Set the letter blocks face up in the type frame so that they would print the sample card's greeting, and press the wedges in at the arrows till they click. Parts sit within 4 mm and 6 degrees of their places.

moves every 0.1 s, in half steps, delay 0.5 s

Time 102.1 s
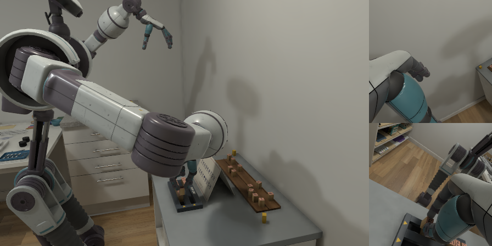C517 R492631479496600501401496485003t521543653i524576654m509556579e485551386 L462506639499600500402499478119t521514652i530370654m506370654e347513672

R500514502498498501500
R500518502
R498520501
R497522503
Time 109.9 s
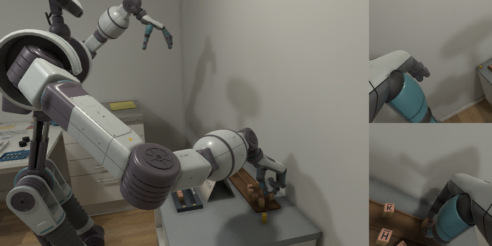C517 R577637479503600500600497507002t521542653i524574655m508554589e477569387 L462506639499600500402499479119t521514652i530370654m506370654e347513672

R439434517501430502500m500500496e480454452
R428470518501416502500e478452452
R426486520501410502500m500501498e487428458
R426496520501412502500e495428470
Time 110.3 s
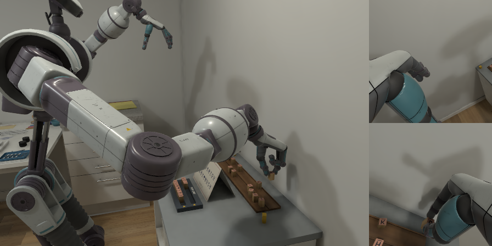C517 R575610480505600500599495516002t521542653i524574655m508554584e478556380 L461506639499600499402499479119t521514652i530370654m506370654e347513672

R428498518503416505500e499458485
R428502518503416505500e502492499
R428502520503414505500
R425500522503410505500
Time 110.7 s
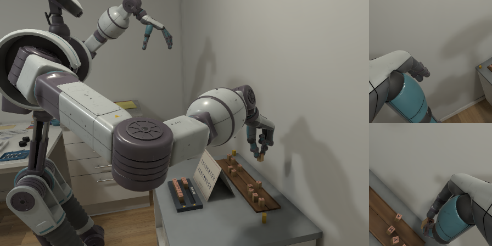C517 R562598484504600501578496563002t521542653i524574655m509554579e475545371 L461506639499600499402499479119t521514652i530370654m506370654e347513672

R416500524501402504500
R410500526501394502500e537518552
R405500529501390504500e547516564
R405500529499388504500e553514574
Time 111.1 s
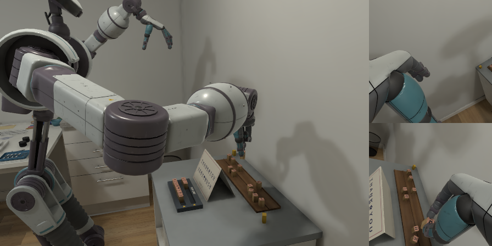C517 R547598487503600503528497596003t521542653i524574655m509555579e475540369 L461506639499600500402499479119t521514652i530370654m506370654e347513672

R407512528497390503500e553520582
R409524528497392503500e552510586
R414556525497400503500e546516585
R423586521497410503500e534532582
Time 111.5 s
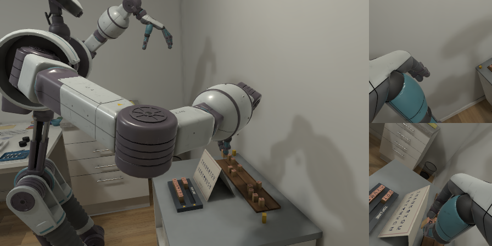C517 R529597492501600504458496591003t521542653i524575655m509555579e481544378 L461506639499600500402499479119t521514652i530370654m506370654e347512672

R439608516497428503500e521548571
R456612514498448501500e509548558
R471600508498468501500e503544542
R485574505500484500500t503512496e498532524
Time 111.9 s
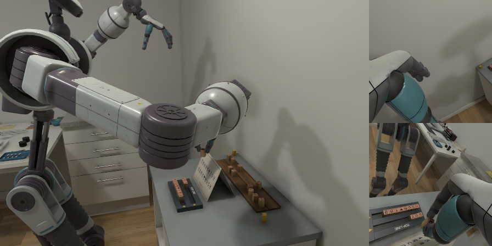C517 R509601498498600503406497535003t521542653i524575655m509555579e491547394 L462506639499600500402499478119t521514652i530370654m506370654e347512672

R494542501500494500500
hold
hold
hold
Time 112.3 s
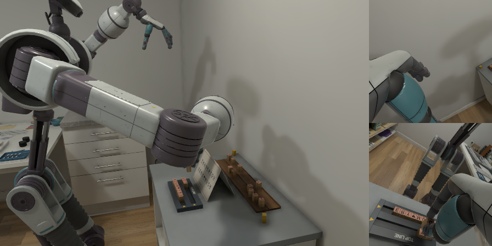C517 R499620501496600501400496492003t521542653i524575655m509555579e493554403 L461506639499600500402499478119t521514652i530370654m506370654e347512672

R500506500500498500500
R500510498
R500516498500498498500
R500520498500498498500
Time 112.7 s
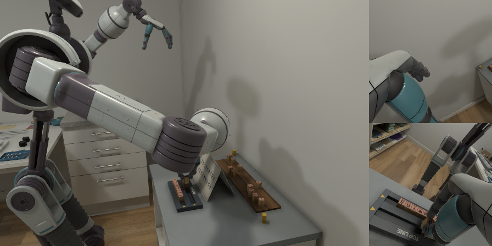C517 R497630501496600500401496485003t522542653i524574655m509555579e493559407 L461506639499600500402499479119t521514652i530370654m506370654e347513672

R500524502
R499526504
R499524504
R500522502t501509498i501491497
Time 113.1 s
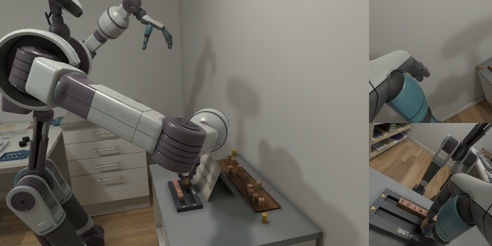C517 R497632501496600500401496484003t522542653i524574655m509555579e493559407 L461506639499600500402499479119t521514652i530370654m506370654e347513672

R500516502t500503499i500497499
R502512500t500499500i500501500
hold
Rt500499500i500501500
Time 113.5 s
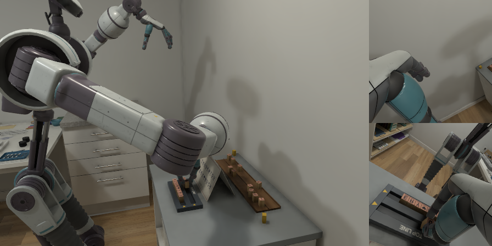C517 R497637502496600500402496483003t522542653i524574655m509555579e492562408 L461506639499600500402499479119t521514652i530370654m506370654e347513672

hold
R502500500t501497500i500503500
Rt500496500i499504500
Rt500497500
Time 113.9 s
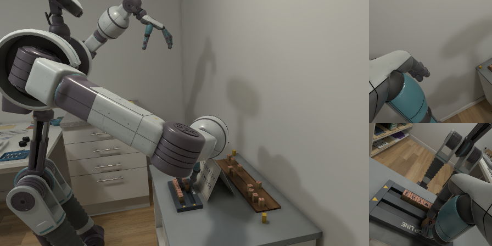C517 R497640502496600500401496483004t522540653i524575655m509555579e492563409 L461506639499600500402499479119t521514652i530370654m506370654e347513672

Rm500498504
R500494500m500497505
R500470500m500499509
R500438500m500500506e509470490
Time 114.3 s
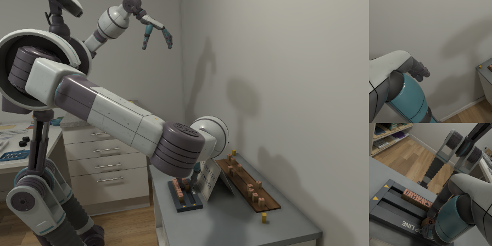C517 R497640502496600500402496483008t522538653i524578655m509555579e492563409 L461506639499600500402499479119t521514652i530370654m506370654e347513672

R504400501500504500500e514452485
R510374500500512500500m500500503e513444478
R525364500500526502500m500500503e509442471
R537374498500540502500e503446468
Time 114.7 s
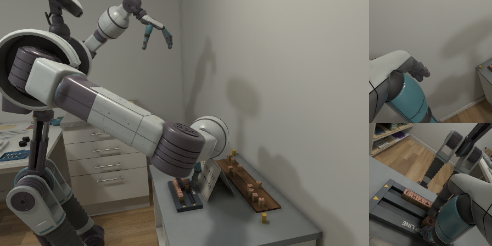C517 R497639502496600500402496483010t522536653i523581655m509553583e492562408 L461506639499600500402499479119t521514652i530370654m506370654e347513672

R558406499500562502500m500501503e493460457
R572444498500578502500e483476451
R585476497500592502500m500501502e474490443
R591492497500600500500e469492439
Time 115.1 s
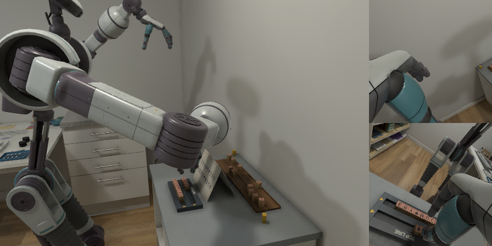C517 R498617502497600501401497489010t522536653i523581655m509553589e495551404 L461506639499600499402499479119t521514652i530370654m506370654e347513672

R591502497502602499500e465496438
R593500497503604497500e465492440
R593500497502604499500e468490445
R593502497502602499500e472488454
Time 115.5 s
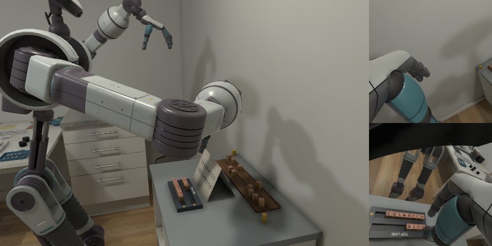C517 R511600502497600501406497535011t522536653i523581655m509554592e492545395 L461506639499600499402499479119t521514652i530370654m506370654e347513672

R589502496503598497500e476486462
R585502497501592496500e484484472
R577514497501588496500e491490484
R574522501501584496500e494516499
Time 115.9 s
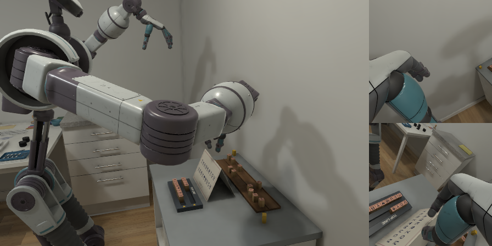C517 R530599501498600502454497589011t522536653i523581655m509554593e486543384 L461506639499600500402499479119t521514652i530370654m506370654e347513672

R574538501501582496500e493550513
R574574499501582496500e498568526
R570602500501576494500
R556616499499560494500
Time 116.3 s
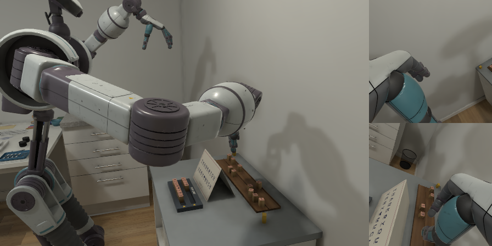C517 R548600501499600502520498598011t522536653i523581655m509554593e484540380 L461506639499600500402499479119t521514652i530370654m506370654e347513672

R537608500499542496500
R518588500499524496500
R506558499499510496500e490540516
R503528497
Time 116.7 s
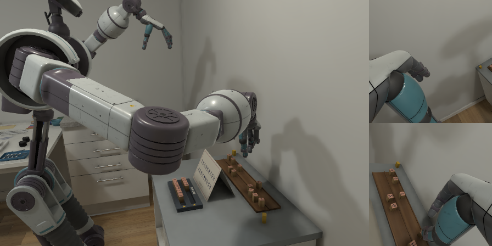C517 R561608501500600502566498575011t522536653i523581655m509554593e484548383 L461506639499600500402499478119t521514652i530370654m506370654e347513672

hold
R500502500
hold
hold
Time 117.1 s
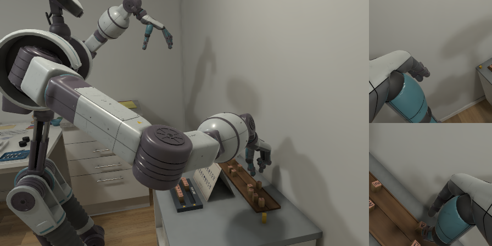C517 R570630501502600502587497549011t522536653i523581655m509554593e483562391 L462506639499600500402499479119t521514652i530370654m506370654e347513672

R504502501
R505504503500502500500
R507512504
R507520504
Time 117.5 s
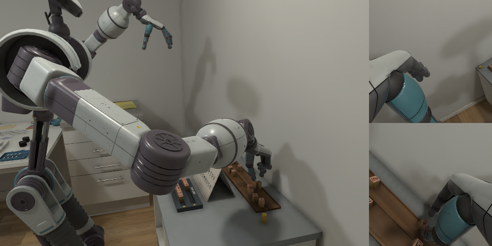C517 R570632500503600502587496549011t522536653i523581655m509554593e483563391 L461506639499600500402499479119t521514652i530370654m506370654e347513672

R506526501
R502524500t500501500i501497500
R500520500t500505500i501493500
R500516500
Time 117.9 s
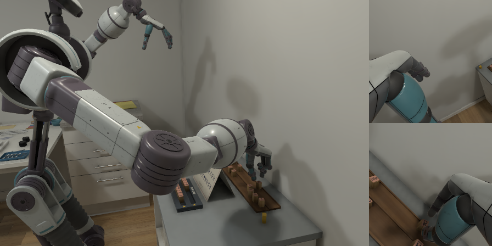C517 R571633501503600502587496548011t522536653i523581655m509554593e483564392 L461506639499600500402499479119t521514652i530370654m506370654e347513672

Ri501493500
R500504500t499499500i500498499
Rt500504499i501494498m500500499
Rt501509498i501491497m500500496
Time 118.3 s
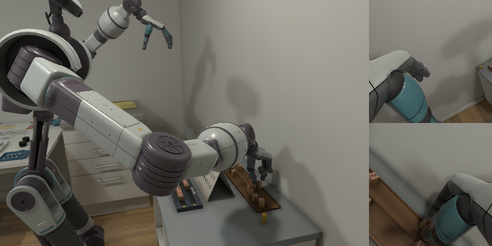C517 R572638501503600502587497548010t522537653i523579655m509554593e483566393 L462506639499600500402499479119t521514652i530370654m506370654e347513672

R500496500t502513496i502489496
R500474500m500500496
R500444500i502489497m500500496
R498404500500498500500m500500496e512456482
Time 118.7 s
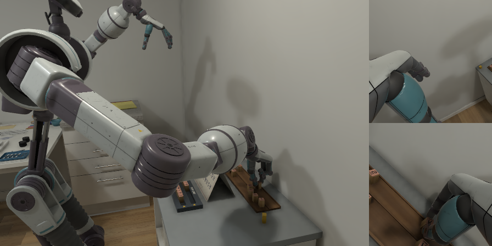C517 R572639501503600502587496548005t521538653i524574655m509554593e482567394 L461506639499600500402499479119t521514652i530370654m506370654e347513672

R494376499500494500500m500500496e514440476
R484360498500482500500
R470366497500466502500i501488496m500500496
R449396496499446504500
